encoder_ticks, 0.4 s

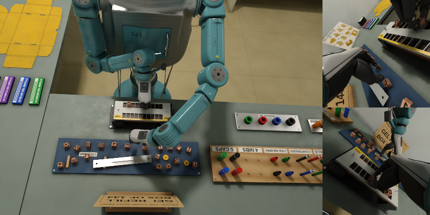R joints 24 0 -57 123 -19 -111 48, 366 6 81, 1 0 -100, 100 -1 1, 6, tips 15 32 124, 16 60 126, 7 45 63. L joints 76 8 -79 51 103 -67 -69, 534 -12 56, 0 0 -100, 21 98 0, 14, tips 15 -27 124, 15 -68 125, 6 -43 74. Torso joints 308. Base. Camera 860 -15 1017, -46 9 -89, 0 100 10
2319,2047,1401,3448,1833,789,2599,6,15,32,124,16,60,126,7,45,63,2915,2135,1153,2625,3223,1290,1260,14,15,-27,124,15,-68,125,6,-43,74,308,0,0,2048

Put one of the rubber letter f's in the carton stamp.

2319,2047,1402,3448,1835,789,2599,9,15,29,125,16,62,126,7,45,63,2917,2145,1169,2585,3233,1263,1214,14,15,-26,124,15,-68,125,7,-44,75,308,0,0,2048
